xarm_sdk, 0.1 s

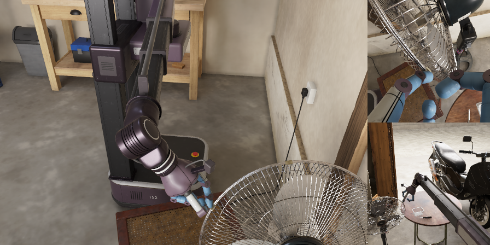R 319 -930 936, 60 6 -80, -50 -75 -44, 10, tips 0 -1 147, 16 10 108, -16 10 108. Camera 331 -1451 1531, -11 82 -57, 99 13 0
arm.set_servo_cartesian([319.0, -929.9, 936.1, -151.3, -24.8, -46.4])
arm.set_gripper_position(57)
arm.move_thumb(0.0, -0.7, 146.8)
arm.move_index(16.5, 9.5, 108.5)
arm.move_middle(-16.0, 9.6, 108.2)

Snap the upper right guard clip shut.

arm.set_servo_cartesian([281.1, -917.2, 951.9, -146.4, -28.2, -48.6])
arm.set_gripper_position(62)
arm.move_thumb(0.0, -2.1, 147.4)
arm.move_index(17.0, 9.8, 108.8)
arm.move_middle(-16.0, 9.7, 108.1)
